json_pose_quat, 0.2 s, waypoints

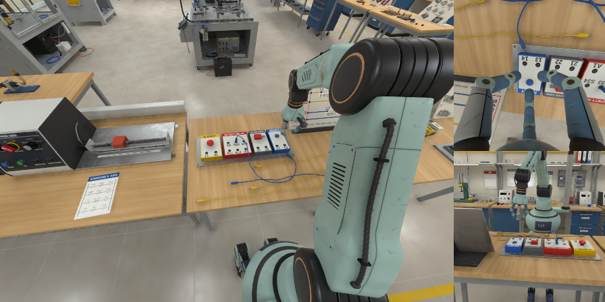R 506 -165 179, -5 -12 -99, 45 88 -13, 33, tips 0 -24 147, 21 12 146, -21 12 147. Base. Camera 45 200 715, 58 -8 -81, -14 -99 0
{"arm": {"position": [0.506, -0.165, 0.179], "rotation": [0.010, -0.233, -0.970, 0.063], "gripper": 0.033, "thumb": [0.000, -0.024, 0.147], "index": [0.021, 0.012, 0.146], "middle": [-0.021, 0.012, 0.147]}, "base": [0.000, 0.000, 0.000]}

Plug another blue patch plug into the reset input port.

{"arm": {"position": [0.502, -0.169, 0.178], "rotation": [0.031, -0.358, -0.930, 0.085], "gripper": 0.035, "thumb": [0.000, -0.025, 0.147]}}
